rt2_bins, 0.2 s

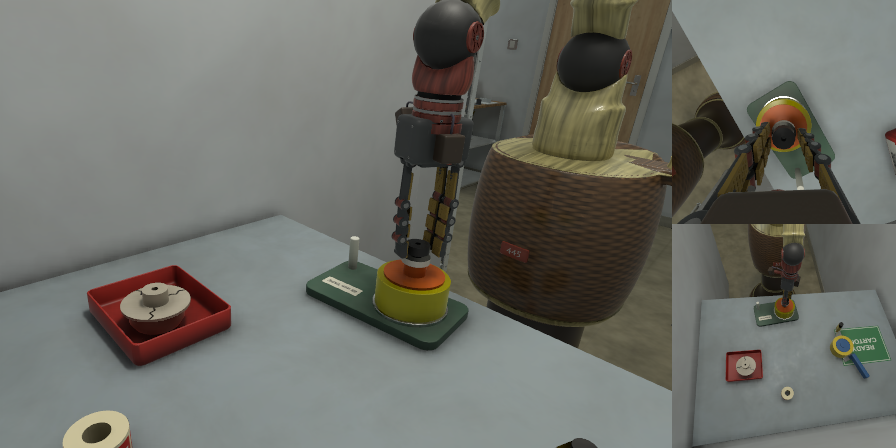R 564 15 128, 0 0 -100, 95 -33 0, 44. Base. Camera 1083 379 396, -64 -67 -37, -74 67 6

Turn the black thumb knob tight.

0 128 128 128 128 128 212 171 128 128 128
